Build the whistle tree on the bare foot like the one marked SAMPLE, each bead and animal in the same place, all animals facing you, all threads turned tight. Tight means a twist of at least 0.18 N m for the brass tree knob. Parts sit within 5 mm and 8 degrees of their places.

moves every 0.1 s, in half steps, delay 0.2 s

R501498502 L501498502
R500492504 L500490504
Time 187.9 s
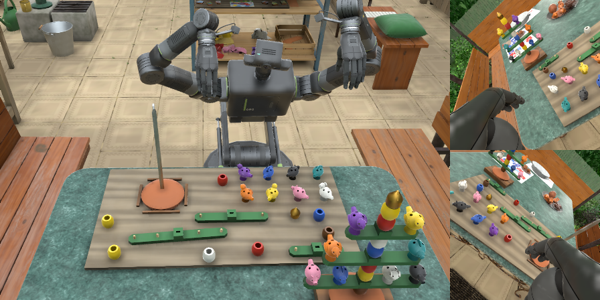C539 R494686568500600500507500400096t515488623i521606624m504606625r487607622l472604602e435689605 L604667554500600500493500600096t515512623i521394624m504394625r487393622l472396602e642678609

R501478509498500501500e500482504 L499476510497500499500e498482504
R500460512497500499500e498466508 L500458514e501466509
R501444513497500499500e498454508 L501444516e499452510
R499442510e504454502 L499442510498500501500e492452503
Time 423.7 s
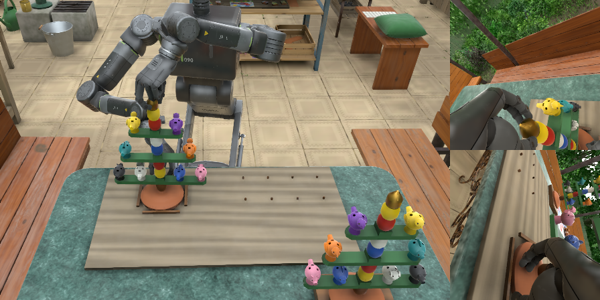C539 R451741511479586454589498455039t514519624i523574625m506574625r490540566l479539560e379712590 L456656492500600501581499559023t516472624i524433625m506435624r490458556l478459551e538636542

L502500499498540501500t500490498i499506499m500504499
Rm501512504 L502500499500496500500t500499500i500501500m500501500e511494503
L502500499500454500500t500501500i500499500m500499500e547490499
L503500498499422498500t501501500i500498500m500498500
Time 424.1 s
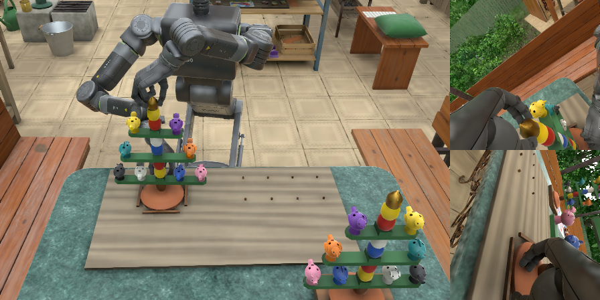C539 R451741511479586454589498455040t514519624i523574625m506574625r490540566l479539560e379712590 L455656492500600500600500510024t515473625i524433625m506435625r489457556l478458551e528640542

L503502498500404500500t501501499i500497500m500498499
L502496499500396500500t501502500i500497500m500498500e525454517
L500500500500392500500t500503500i500497500m500497500
L499500498500390500500t500503500i500498500r500501502l501501502
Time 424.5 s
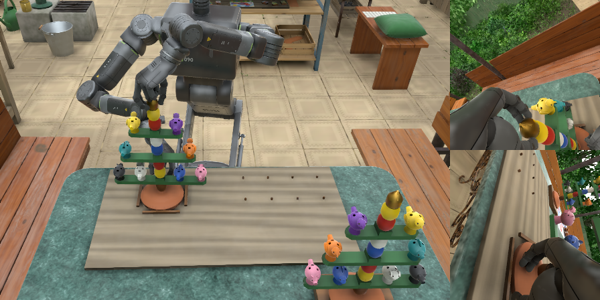C539 R451741512478586454589498455040t514519624i523574625m506574625r490540566l479539560e379712590 L456656492501600500584499554029t515475625i524430625m506432625r489457556l478458551e537636542

Rm501513503 L499500498501392502500m500498500r500502505l500501503e439454524
R495514496 L498498497498390501500r500501504l501502506
L499498498498402501500t500494500i500505500m500504501r500502508l501502507
L499500498500428500500t500495500
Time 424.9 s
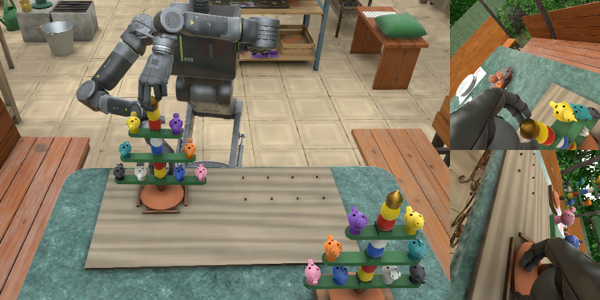C539 R451741512478586454589498455040t514519624i523574625m506574625r490540566l479539560e379712590 L456656492500600501523499597034t515478624i524428625m506430625r490458558l478459552e532626547

R497516495 L502500496500466500500t500495500i500505500m500504500
Rm500511503 L504500495500506500500t500498500i500501500
L505500497500544500500t501490498i499504499m500504498r500500499l500500499e546498490
L503500498502576499500t501481495i499507498m500508497r500500497l500500497
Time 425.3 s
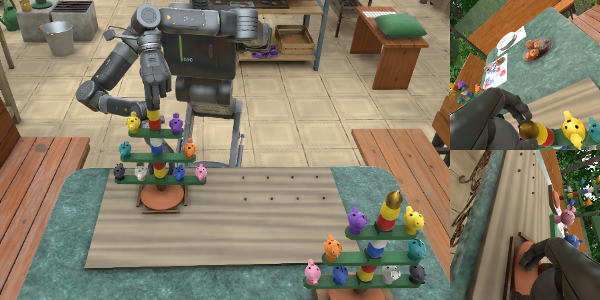C539 R450740512478586454589498454040t514519624i523574625m507575625r490540566l479539560e379712590 L455656492500600500473500596028t515475625i524432625m506432626r490460565l479461559e519624550

R497514495 L503500498502598499500t501478493i499509497m500509496l501500497
L502500496501606502500r500500497e574534475
L504500495501608502500t500479493i499510497m500511496r500500497l501499498
Rm501511503 L502498496501606502500t499479494l501499498
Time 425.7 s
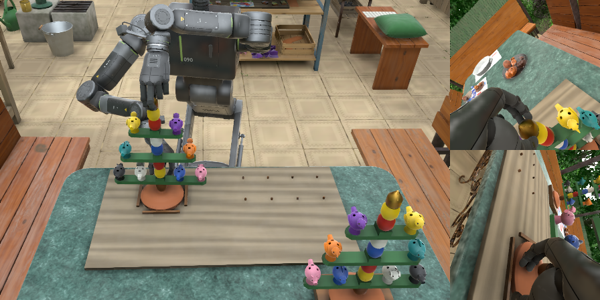C539 R450741512478586454589498454040t514519624i523574625m506575625r490540566l479539560e379712590 L455656493501600500517500598024t517473624i523434625m506434625r490460563l479461557e531626547

L502498496501606502500r500499497l500500498
L502498496501608502500r500499497l500500498
L502498496499600503500
Rm501510504 L502498496499578503500t498481494i499509498m499510497r500499498l500499498
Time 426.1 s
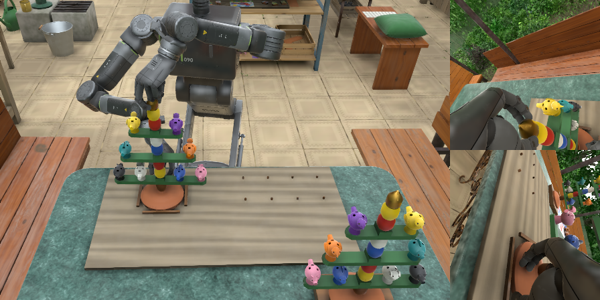C539 R450741512478586454589498454040t514519624i523574625m506575625r490540566l479539560e379712590 L455656492501600501580499560023t517473624i524434625m507434625r490460560l479460554e538635542

R497516495 L502500496499546503500t499488497i499505499m499506498l500500499
L502500496500502500500t500498500i500501500m500501500r500500501l500500501e499492503
L502498496500460500500t500501500i500499500m501499500
L502498496500424500500t500501500i500498500m501498500
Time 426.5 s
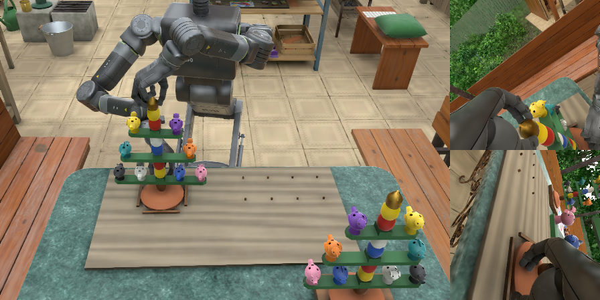C539 R450741512479586454589498455040t514519624i523574625m506574625r490540566l479539560e379712590 L455656492500600500599500510024t517473624i524434625m506434625r490459557l478460552e528640542

R495516496 L503500498501404502500t500501500i500498500
L502500499501396502500t500502500i499498500m500497500
Rm500512504 L499500498500394500500t501503500i500497500e495446522
L497500499500390500500
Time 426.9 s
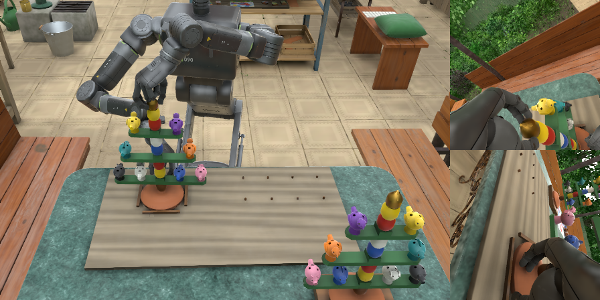C539 R451741511478586454589498455040t514519624i523574625m506574625r490540566l479539560e379712590 L456656492501600500585499553028t517475625i524431625m507432625r490459559l478460554e537636542

L497498499500390500500t500503500m500499500r500501501l500500501
Rm501512503 L499500498500390500500t498501500r500501504l501501503e421464528
Rm501512503 L501500497498398501500t497494500i499504500m499504500r500501507l501501506
L501500497498424501500i499505500m499505500r500500506
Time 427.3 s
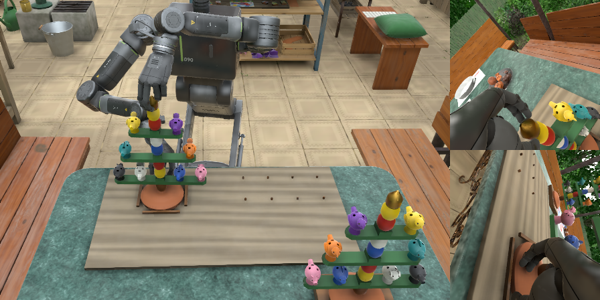C539 R451741512478586454589498455040t514519624i523574625m506574626r490540566l479539560e379712590 L456656492500600500525499597034t518478625i524428625m507429625r490459559l478460554e532626547

L501500497500462500500t499493500i499505500m500505500e457512503
L502500496503504501500t501497499i500501500m500501500
L504502495503540501500t502490497i500502499m500502498r500500499l500500499
L502500496500574500500t503483495i499506498m499506497r500500497l500500497
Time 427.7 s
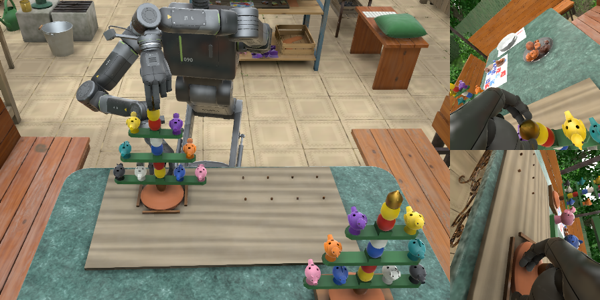C539 R450741512479586454589498455040t514519624i523574625m506575625r490540566l479539560e379712590 L455656492500600499472501596027t514475625i523433625m506433625r490460566l479461560e519624550

L502500496500594500500t502478494i499508498m500508497l501500497
L502500496501606502500t501478494i499509498r500500497e575530477
L502500496501608502500t500479493m500508497r500500497l501499497
Rm501511503 L502500496501608502500i499510497
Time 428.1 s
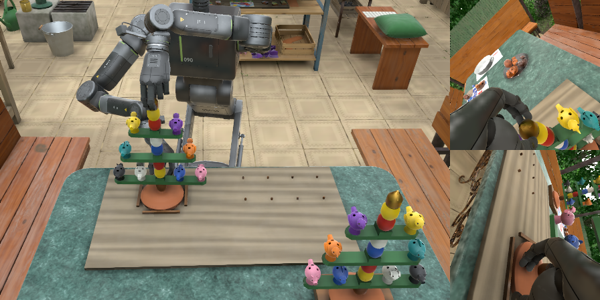C539 R450741512478586454589498454040t514519624i523574625m506575625r490540566l479539560e379712590 L455656493500600500516500599024t516473624i523433625m506435624r490460564l479461557e530627546

L501500494500606500500t499480494r500500497e509542485
L501500494500606500500t499481494m500508497r500500497l500500498
Rm501511503 L501498497501600502500
L501498497501580502500t498481494r500499497l500500498
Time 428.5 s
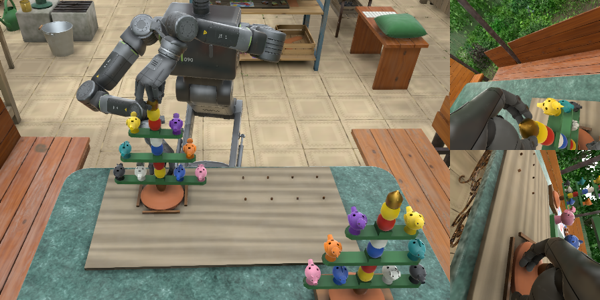C539 R450741512478586454589498454040t514519624i523574625m506575625r490540566l479539560e379712590 L455656492501600500579499562023t516472624i524433625m506435624r490460561l479460555e538635542

L501500497501552502500t499487497i499506499m500505499r500499499
Rm500510504 L501500497501506502500t500497500i500501500m500501500r500500501l500500501
L502498496501464502500t500501500i500499500m500499500
L503500498500428500500t501501500i500498500m500499500e559484501
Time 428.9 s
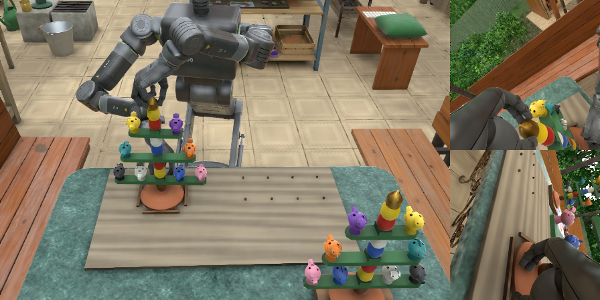C539 R450741512479586454589498455040t514519624i523574625m507575625r490540566l479539560e379712590 L455656492501600500599499510024t516472624i524433625m506434624r490459558l479460552e528639542

L502500499500406500500t501501500i500498500m500498500
Rm501511504 L500500500500396500500t501502500i500498500m500498500
L499498498501394502500t500503500i500497500m500497500e498448520
L499498498501392502500t500504500r500500501
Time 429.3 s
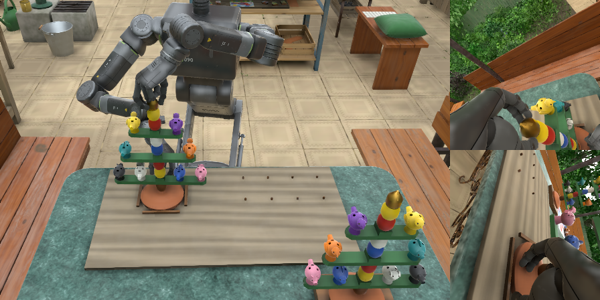C539 R451741511479586454589498455040t514519624i523574625m506574625r490540566l479539560e379712590 L456656492501600500586499551028t516475625i524431625m506432625r491460559l479460554e537636542

L499500498500390500500t500502500i500499500m500498500r500500502l500500502
L499500498500388500500r500500503l500500503
Rm501512503 L499500498500396500500t499495499i499503500m500503500r499500506l500501505
L499498498500422500500t499493499i499505500m500504500
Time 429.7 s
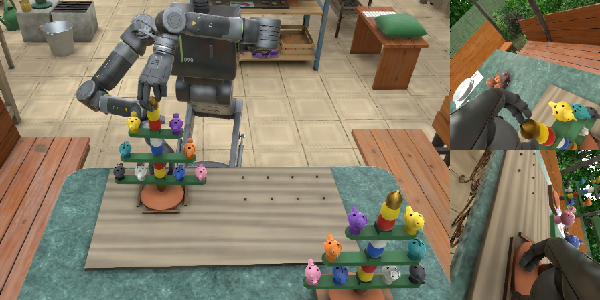C539 R451741512478586454589498455040t514519624i523574625m506574625r490540566l479539560e379712590 L456656492500600500527500596034t516478625i524428625m506430625r491460560l479460554e533627546

L502500499500452500500t499497500m500504500
L503500498500478500500t500501500i500505500m500504500r500500501
Lt501496499i500501499m500501499
Rm501510504 Lt502487497i499504499m500504498r500499498l501499498
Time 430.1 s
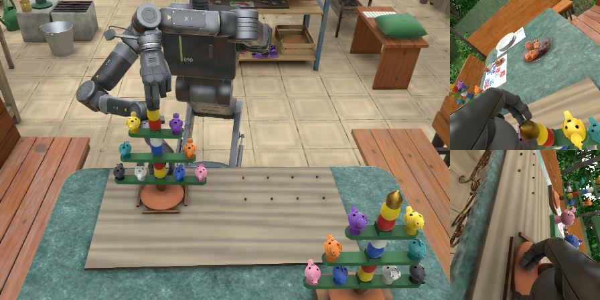C539 R450741512479586454589498455040t514519624i523574625m506575625r490540566l479539560e379712590 L455656492500600500471500596028t514475624i523432625m506432625r490460566l478461559e518624550

Lt502478494i499507498m500507497r500500497
Lt502478494i499508498m500508497l501499497
L502500496500512500500i499509497m499509497r500500497
L502500496500530500500r500500497l501500498
